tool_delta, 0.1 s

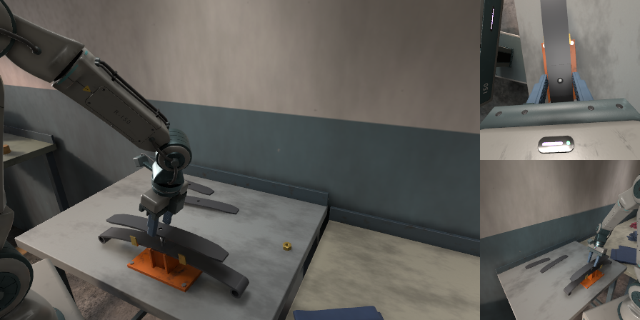R -210 444 619, -29 94 16, 47 0 88, 42. Base. Camera 575, -1 41 91, 100 3 0

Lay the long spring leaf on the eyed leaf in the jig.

R495499508500500500490 B500500500
